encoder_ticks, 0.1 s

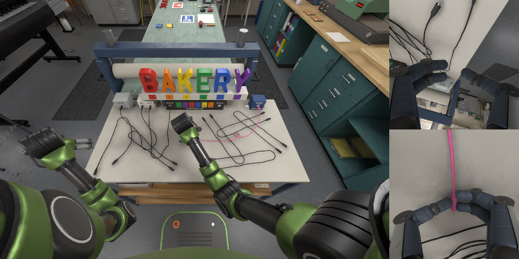R joints -34 18 96 -25 -82 -138, 550 55 2, 1 7 -100, -98 18 0, 4, tips 0 -11 128, 12 10 130, -12 9 130. L joints 43 7 134 -11 -104 -120, 424 488 132, 48 -12 -87, -10 98 -19, 21, tips 0 20 130, 12 -18 131, -12 -18 131. Torso joints 542. Base. Head 0 55. Camera 105 2 717, 57 0 -82, 0 -100 0
1656,2254,3142,1768,1114,482,4,0,-11,128,12,10,130,-12,9,130,2535,2129,3573,1922,866,677,21,0,20,130,12,-18,131,-12,-18,131,542,0,0,2048,2047,2674

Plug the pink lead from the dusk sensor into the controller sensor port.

1656,2254,3142,1768,1114,482,0,0,-9,127,12,9,129,-12,7,129,2535,2129,3573,1922,866,677,21,0,20,130,12,-18,131,-12,-19,131,542,0,0,2048,2048,2674
